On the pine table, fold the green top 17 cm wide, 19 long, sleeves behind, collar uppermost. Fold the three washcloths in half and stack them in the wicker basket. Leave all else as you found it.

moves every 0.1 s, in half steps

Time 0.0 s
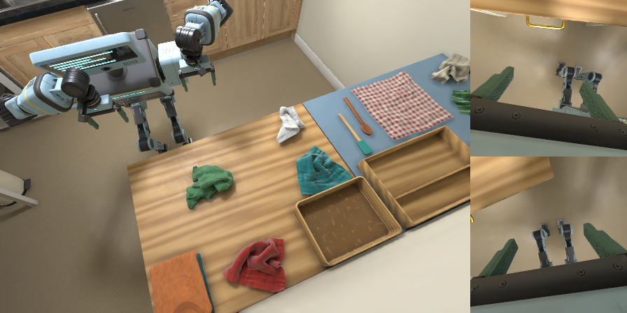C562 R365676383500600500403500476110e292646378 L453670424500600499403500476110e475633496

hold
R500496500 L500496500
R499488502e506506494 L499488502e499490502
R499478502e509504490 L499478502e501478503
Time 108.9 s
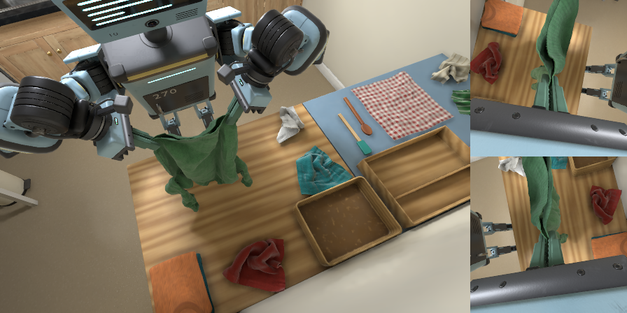C562 R447609316547586519536501407003e357602323 L488609332454587482464500593003e548607395

hold
hold
hold
hold
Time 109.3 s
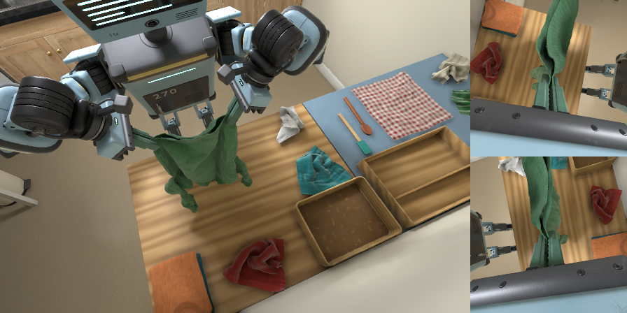C562 R447609316547586519536501407003e357602323 L488609332454587482464500593003e548607395

hold
hold
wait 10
B496500500
B485499500
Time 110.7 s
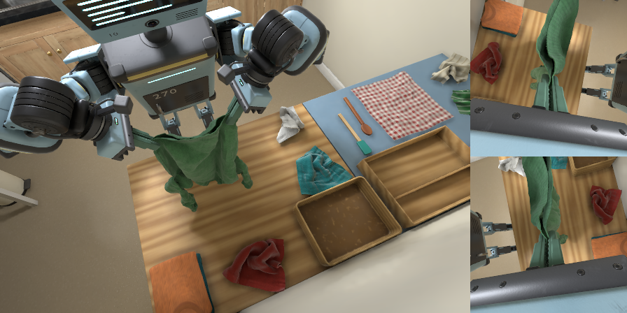C562 R447610316547586519536501407003e357602323 L488610332454587482464500593003e548607396

B470498500
R496496511498500499500 B460498501
B459498501
R499498504 B469498500
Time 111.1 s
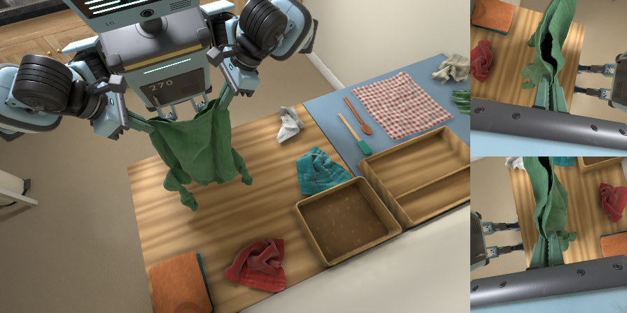C562 R441609331547586518536500407003e351602336 L482609347454587482464500593003e542607409

B486499500
hold
hold
hold
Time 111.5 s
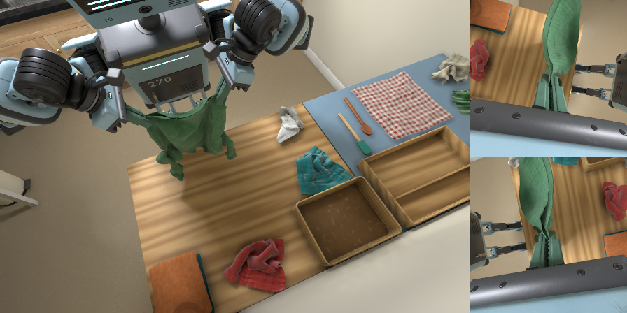C562 R440610332547586519536500407003e349603340 L481610348454587482464500593003e540607412

hold
hold
hold
hold
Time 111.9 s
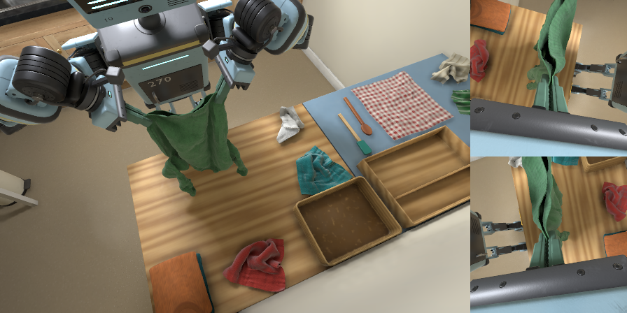C562 R439609333547586518536500407003e350602340 L480609349454587482464500593003e540607412

hold
hold
hold
hold
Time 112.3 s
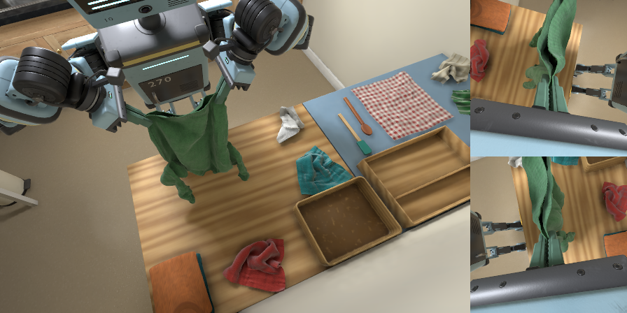C562 R439609333547586518536500407003e350602340 L481609349454587482464500593003e540607412

hold
hold
hold
hold
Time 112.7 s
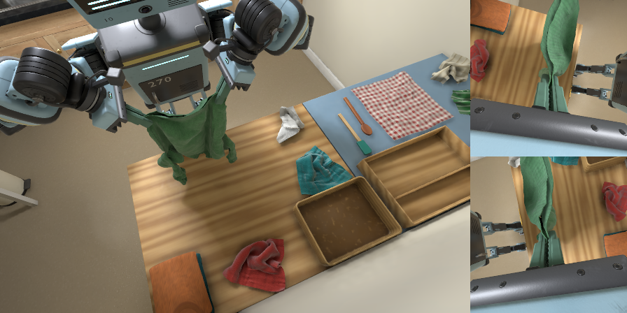C562 R439610333547586518536500407003e350602340 L481609349454587482464500593003e540607412

hold
hold
hold
hold
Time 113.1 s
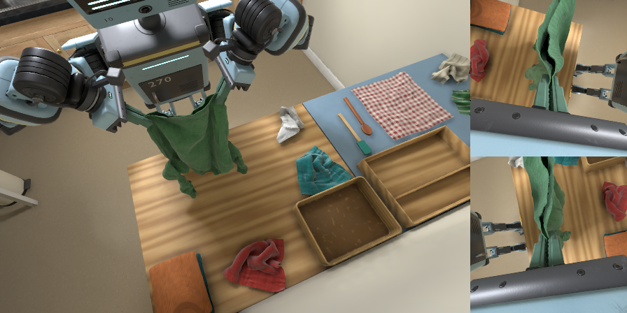C562 R439610333547586518536500407003e350602340 L481609349454587482464500593003e540607412

hold
hold
hold
hold
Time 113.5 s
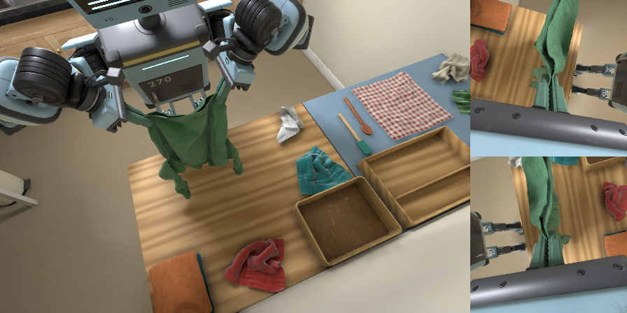C562 R439610333547586518536500407003e350602340 L481609349454587482464500593003e540607412

hold
hold
hold
hold
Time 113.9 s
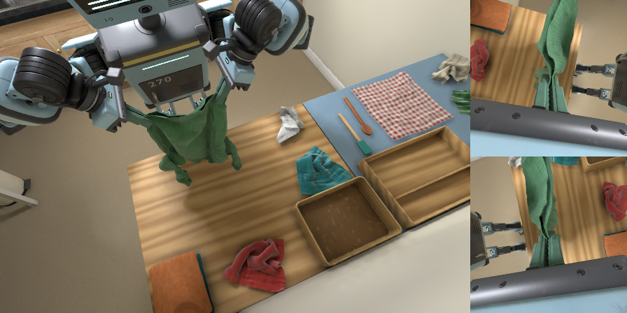C562 R439610333547586518536500407003e350602340 L481609349454587482464500593003e540607412

hold
hold
hold
hold
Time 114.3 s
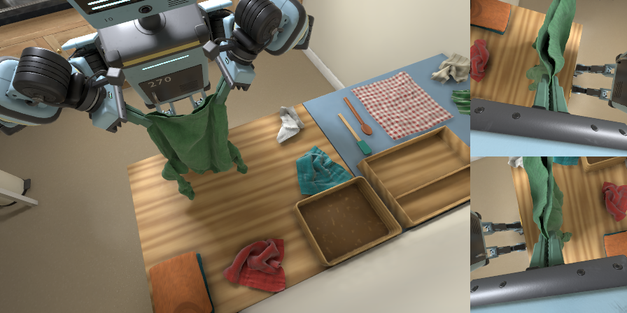C562 R439610333547586518536500407003e350602340 L481609349454587482464500593003e540607412

hold
hold
hold
hold
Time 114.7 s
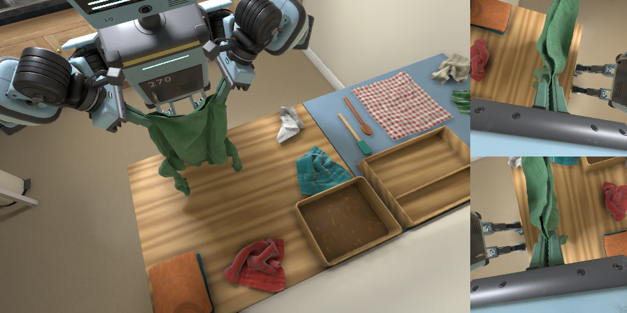C562 R439610333547586518536500407003e350602340 L481609349454587482464500593003e540607412

hold
hold
hold
hold
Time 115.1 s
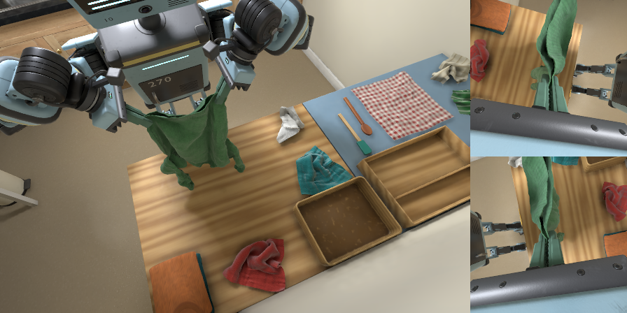C562 R439610333547586518536500407003e350602340 L481609349454587482464500593003e540607412

hold
hold
hold
hold
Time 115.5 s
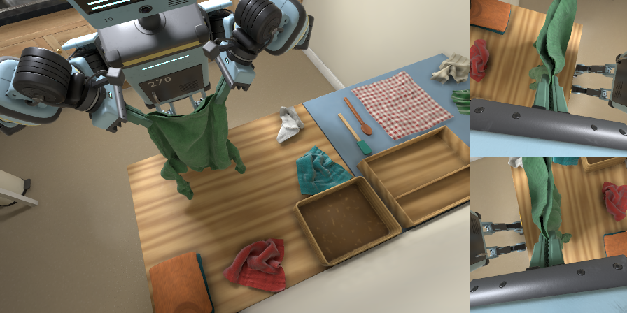C562 R439610333547586518536500407003e350602340 L481609349454587482464500593003e540607412

hold
hold
R511506466491504501500 L513506467494496493500
R522510429481508499500 L529512432485492488500
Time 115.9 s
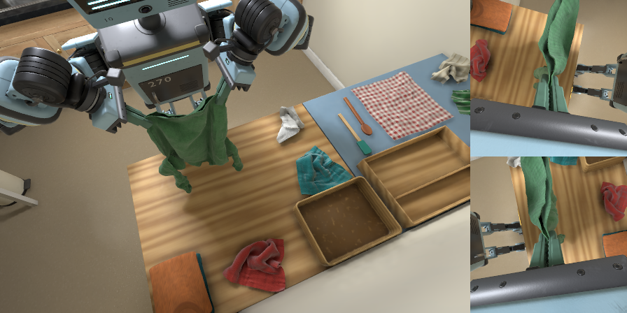C562 R440610331547587516535498406003e351602339 L482610347455587480463502593003e540606412

R528514412477510499500 L536514415483490484500
R528514412477510499500e528490500 L533514416483490484500
R528512414477510499500 L533512418483490484500
R524508417477510499500 L534512419483490484500e477494482
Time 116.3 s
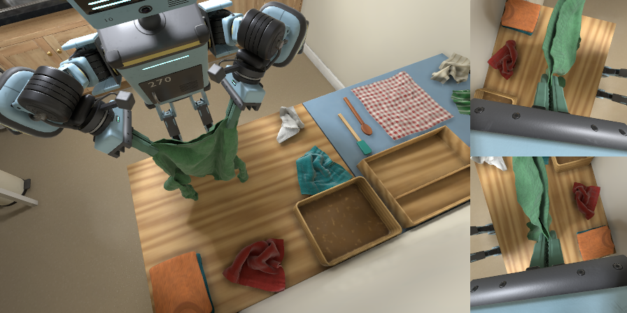C562 R446613312548588498529482406003e357601339 L489612329467588466458518589003e535606407

R527510416475510499500 L534512419483490484500e475492481
R528510414475510499500 L535512417481490484500e474496479
R528510414477510499500 L535512417481490484500e471498476
R526510413477510499500 L534512419483490484500
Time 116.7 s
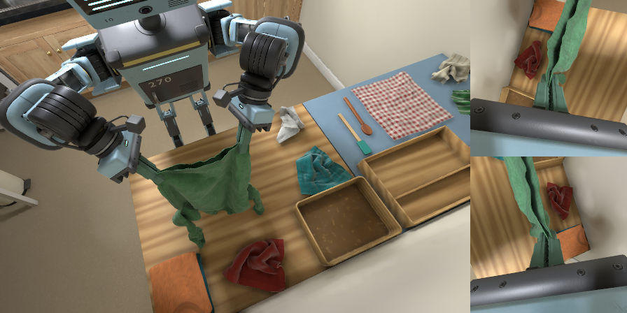C562 R451615296547586482523468408003e365601339 L495615314478586455455532583003e529605402

R525510415475510499500 L534512419483490484500
R525510415474510500500 L535514417483488484500
R528508414474510500500 L535512417481488484500
R527510422477508499500 L531514426483490484500
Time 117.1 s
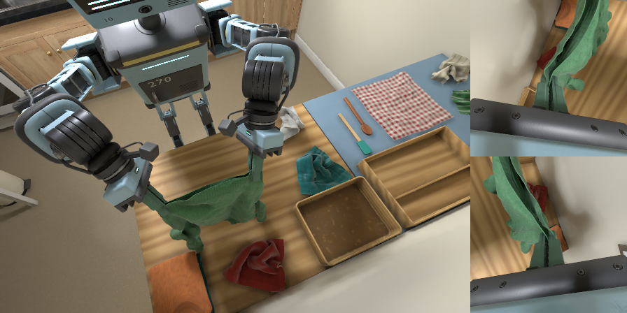C562 R457617278545582464517453413003e376603340 L502617296491582443453547575003e520605395

R513528462487506499500 L515528463
R497546503498502499500e468518487 L497546503e533522509
R488556525502500501500e448520484 L490556524502500501500e549524522
R488556530504498501500e451520487 L488556530504502501500
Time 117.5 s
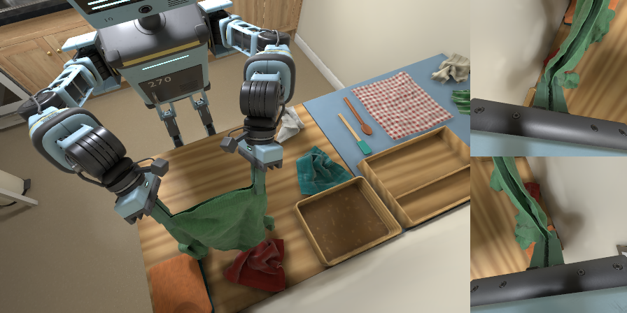C562 R458626273544579457514447416003e373607338 L504626291497579439454553571003e523609396

R489556532506498502500 L487556532506502502500
R489550532507498503500 L487550532507502503500
R487548533507498503500 L487546533507504503500
R487546533507496503500 L486546535507504503500
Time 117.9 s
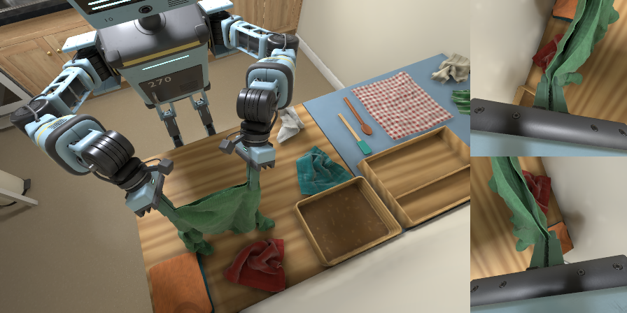C562 R455637280543582461516451414003e365611336 L502637298494582443454549574003e530615399

R487546533507496503500 L487546533507502503500
R486548535507498503500 L486548535507502503500
R483550543 L483552543
R481556553e455514499 L479554552503502499500
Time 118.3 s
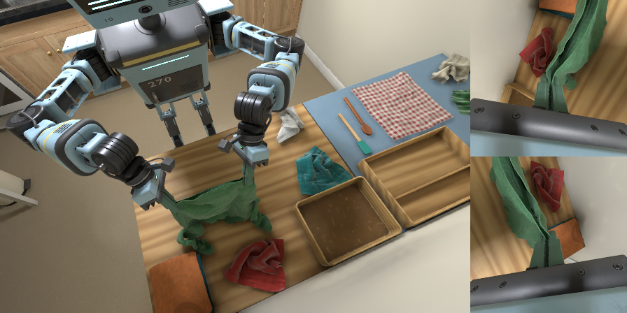C562 R452648288542584466519455413003e358616335 L499648306492584446454545577003e536620403

R477558558501498503500 L477556558503502499500e533516530
R476556559 L476556559503500499500
R477556558503500503500 L477556558503500499500
R477560558503500503500 L477560558
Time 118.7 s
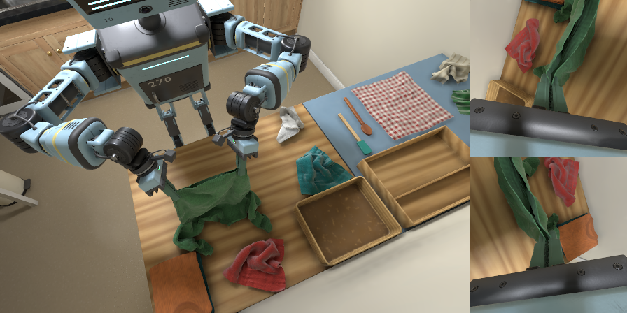C562 R448658299541584466520455413003e349619335 L494658317493585447455545577003e543624410

R477560558 L477558558503500499500
R479558558500498504500 L477556558503500497500
R477558558 L477558558
R477558558501500503500 L477558558504502500500
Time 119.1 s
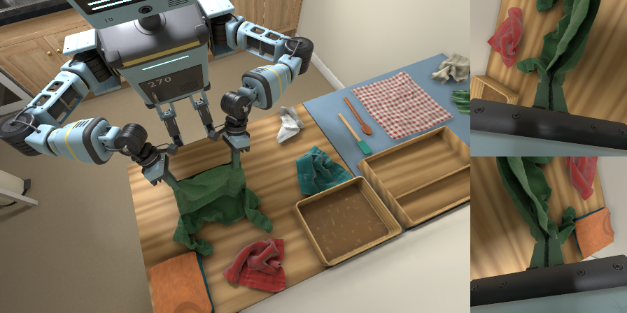C562 R443672313539586467522456413003e344624336 L489672331494586449456544578003e547630414

R476560559501500503500e481518503 L479558558e510520517
R476558559500500504500 L476558559503500499500e509518514
R476562561 L476562561501500496500
R474568565499500504500 L474568565501500496500
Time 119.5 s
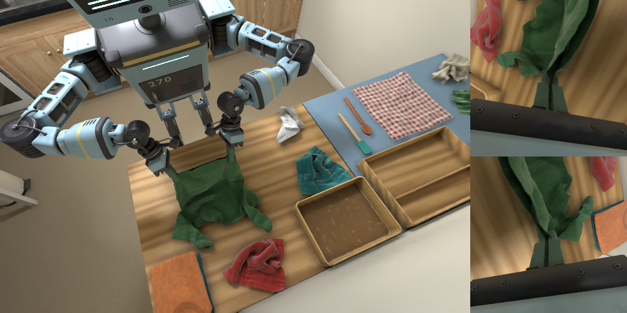C562 R437686326537587467522457412003e340629336 L484686344495587451457543579003e549635417

R473568567497500503500 L473568567500500496500
R473570567497500503500 L475570570500500496500
R473570567 L473570569500500496500
R473570567497500503500e506544502 L473570567500500496500
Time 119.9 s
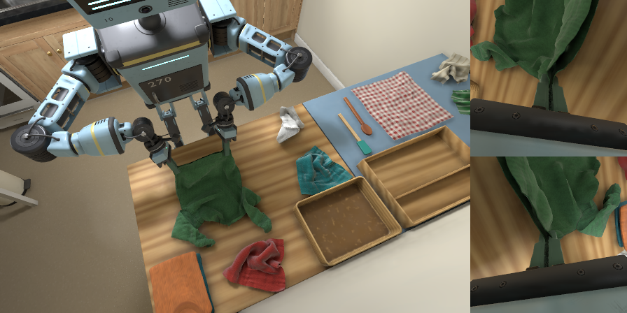C562 R432700340536586465523455413003e339638337 L478700358498587450458544579003e549644419

R473570567e512546503 L473570567500500496500
R476566566497500503500e514552503 L476566566500500496500
R479554554499500504500e515546506 L479554554501500496500
R484538539499500504500 L483536538501500496500
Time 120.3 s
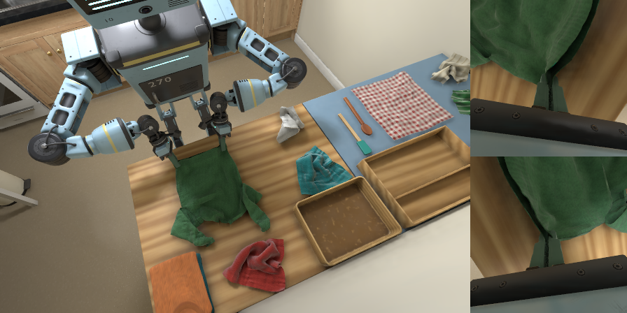C562 R427714353534586463523454414003e342649337 L473714372500586450459546579003e547655420

R486532529498500506500 L488532530502500494500
R489530528 L491530529502500494500
R493518519 L493518519
hold
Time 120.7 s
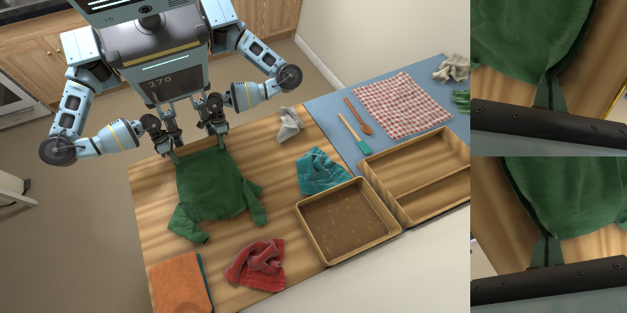C562 R424720359532587462525454415003e344654338 L471720377503587451460546579003e544660419

R500500500499500502500 L500500500
hold
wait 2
L500500500
E500505
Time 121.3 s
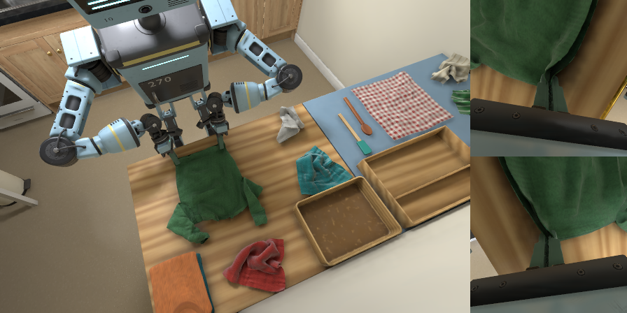C562 R424720359531587462525453415003e344654338 L471720377503587451460546579003e544660419

E500524
E500547
E500562
E500555
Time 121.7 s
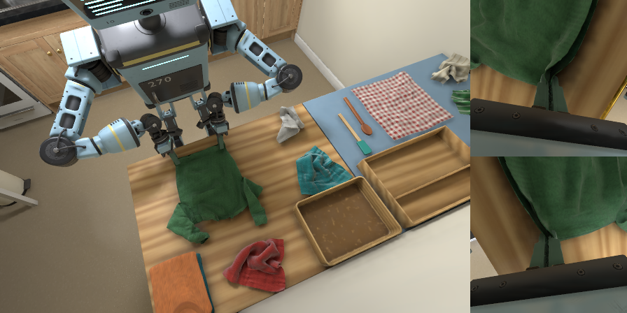C562 R424720359531587462525453415003e344654338 L471720377503587451460546579003e544660419

hold
hold
hold
hold
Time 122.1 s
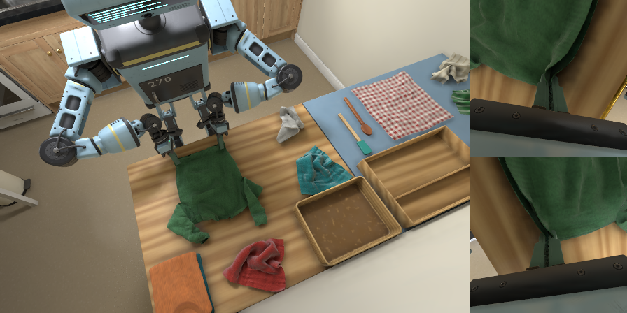C562 R424720359531587462525453415003e344654338 L471720377503587451460546579003e544660419

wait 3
R494506504 L501504507e502498501
R488510508503500499509 L503510514500500500509e503500503
R490506509 L502506512
R496500505500500500512 L500502506500500500517
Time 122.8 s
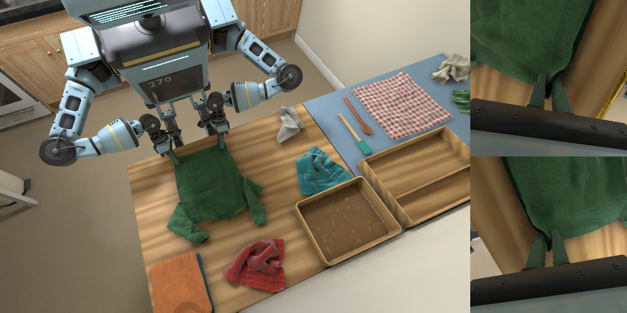C562 R423721360532587462525454415012e343655339 L471721379503587451460546579011e545660420

R499498502 L501500503
R499498504 L498502510
R494490510 L494496519
R488484519 L493488527
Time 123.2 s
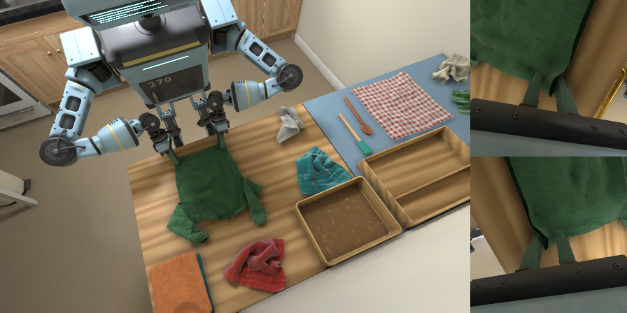C562 R422720361531587462525454415024e343655339 L471720381503587451460546579024e545660420

R487482521 L494482526
R492490514 L494484521
L496492511
L499496504
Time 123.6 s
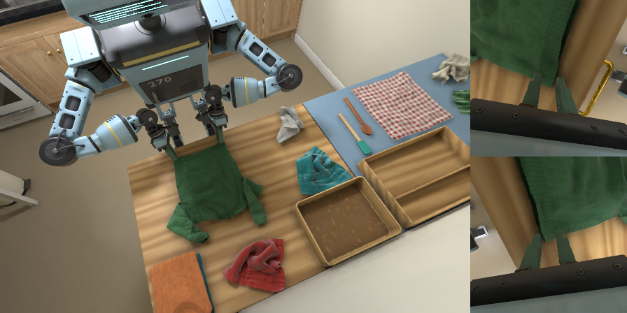C562 R420718364532587462525454415024e343655339 L470717385503587451460546579024e545660420

hold
L500500500
hold
hold
R497484486514502503500 L514484493511498504500
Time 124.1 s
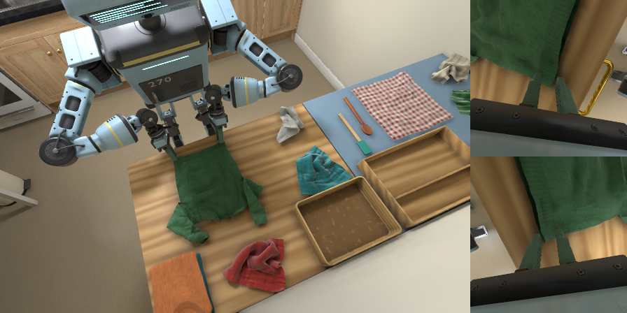C562 R420718364531588463525455414024e343655339 L470717385502588452460545580024e545660420

R492468471526504506500 L526468484523494511500
R493460463529506507500e463428496 L530460478528494516500
R495462464529508507504e470440499 L529462475526492517504
R505464455519516501500e480460501 L532466463516482515500
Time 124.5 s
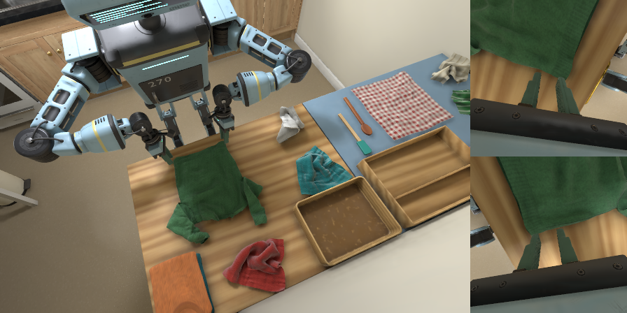C562 R419709356525595480521475406028e335643338 L477709380495595468451526583028e551649424

R513472445510524497505 L531474450504472510506
R518476438504530495500 L531476443500468506500
R521476437502530494504 L532476442498466506505e500484494
R518476438500530494500 L534478442498466506500e499484493
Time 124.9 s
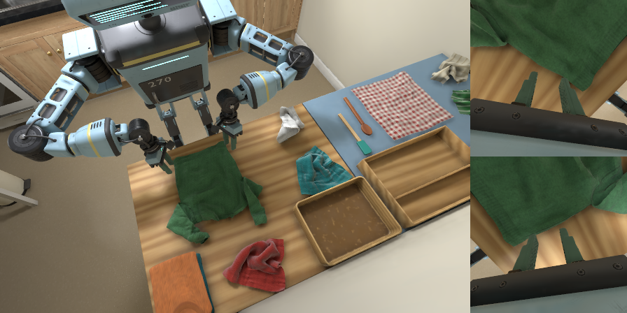C562 R422705345524595479503477403037e335639338 L483704370497595468434522572037e552646424

R518476438502530494504 L534478442498466506504e496488490
R518476438501530496500 L531478443498466506500e494490487
R520476439501530496505 L531476443497466507504
R520476439500530494500 L533476444497468507500
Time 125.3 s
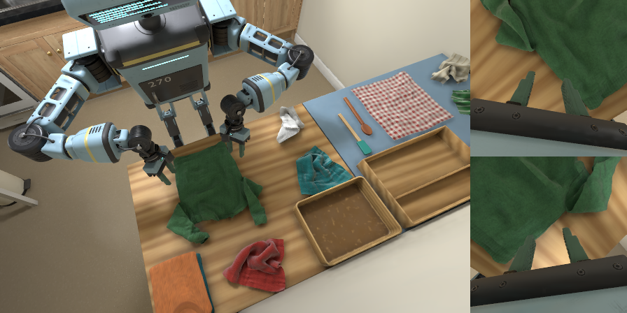C562 R427699330522594475478480405046e338637337 L490698356501594466415519550045e551643422

R518476438500530494504 L534478442498468506505
R517476440502530494500 L531478443498466506500
R518480438502528494504 L531480443496466505504
R524494441499526491500e519498495 L526494441491470505500
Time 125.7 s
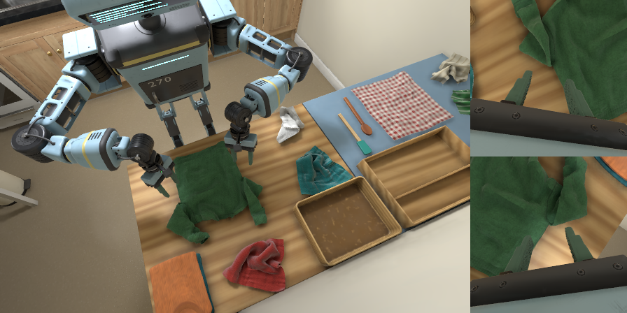C562 R430694318521594472459482411054e342636336 L496694345505594465406516530054e549643419

R527510442497522486504e519508497 L521510437487472506504
R529518443494520483500e516518498 L517520436485472505500
R529520443494520483504e516522498 L516520438485472505504
R529518443494518483500e518522498 L516518438483472506500
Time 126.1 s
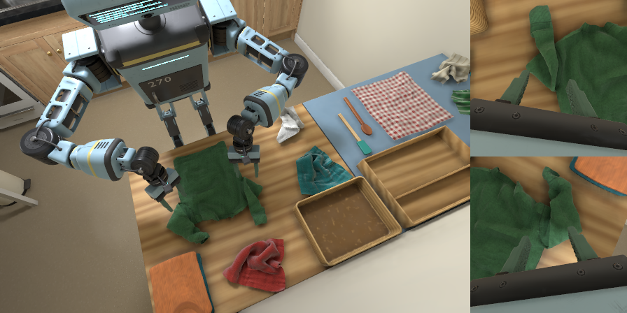C562 R437698304527590465442486420062e346639335 L501697330509590457401513505062e545646414

R531516443497518481505e520522499 L518516438483472506504
R532516442497520481500e522522498 L518518438483472506500
R529518443496520483504e524522499 L518518438483472504505
R529516443494520483500e526522500 L518520438485472505500
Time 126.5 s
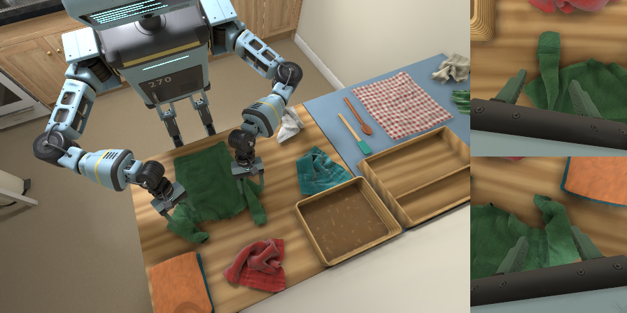C562 R444701292532585458429492430071e351644335 L505701316516584449402508483071e540650409

R530514441494520483504 L518516438483472506504
R527520442496518483500 L517518440483474506500
R528516446496518483500 L518516445485476505500e466512471
R516510465496512490500 L510510463490484503500
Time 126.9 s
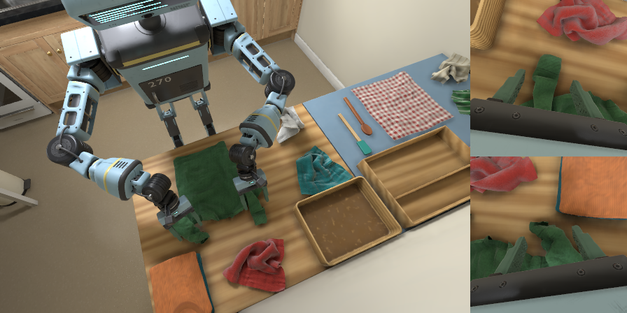C562 R450705280536579451420500440075e358649335 L508705304522579443407500464075e533654404

hold
hold
hold
R507500498502486501497 L502508494
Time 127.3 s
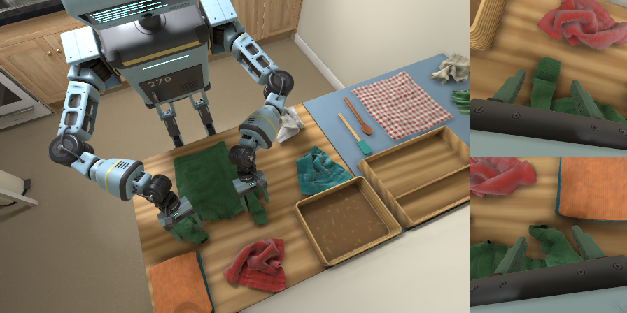C562 R450705280537579451420500440075e359649335 L508705303523579443407500463075e532654403

R512502496503472503494 L505514487502500501500
R512502496503464503500 L504516484
R512504498503464503497 L504514484502500501497
R512504498503466503500 L506516485
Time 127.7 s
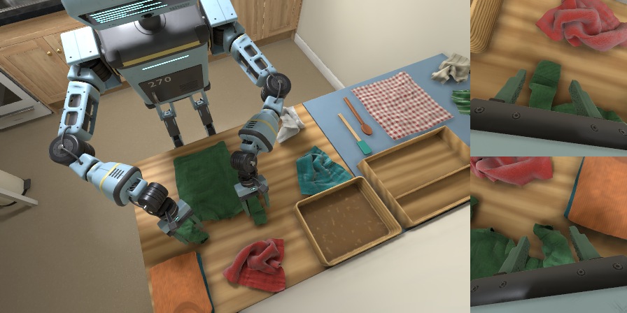C562 R452706279545581462435499424066e359649335 L509708300522580444407500463072e529655401

R512502498503466503497 L504516484502500501500
R510504497503466503500 L506516485
R512504498503464503497 L506514485502500501500
R512504498502464505500 L504514484
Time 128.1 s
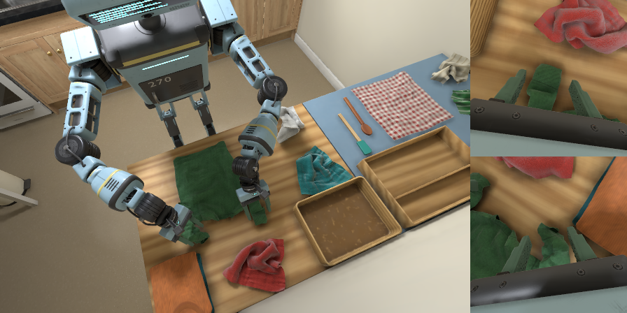C562 R455707279551583476457500410060e363650335 L510711297522581445407500463072e526657399

R510506497500468504500e532500502 L504516484
R510520497501480503500 L504520489
R512532496500492500500 L504524491
R512542496 L503526493
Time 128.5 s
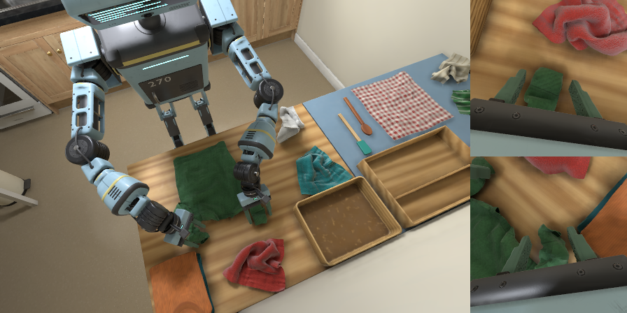C562 R458712278552584485472500404060e370652336 L511716294522581445407500463072e522658397

R511540494 L503526493
R511540494 L505526493
R510538496 L503524493
R508524497 L500514494
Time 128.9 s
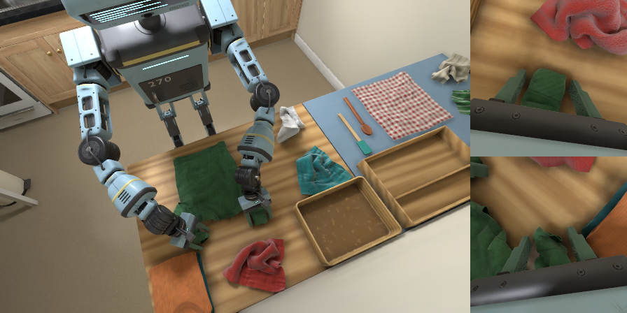C562 R460720277552584485472500404060e376657338 L512721292522581445407500463072e519661396

hold
R501500498
hold
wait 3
R500500496
